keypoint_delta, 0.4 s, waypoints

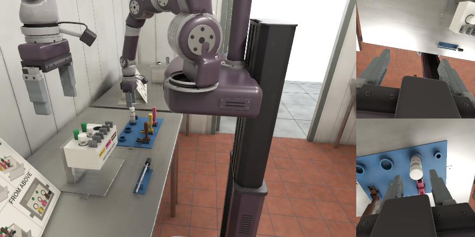R -243 491 1195, 1 100 0, 12 0 99, 52. L -262 196 493, 0 100 1, 12 -1 99, 94. Base. Camera 624, 1 44 90, 100 -2 0

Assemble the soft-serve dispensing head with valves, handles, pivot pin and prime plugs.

R500537502 L500500500500500500500500500 B500500500
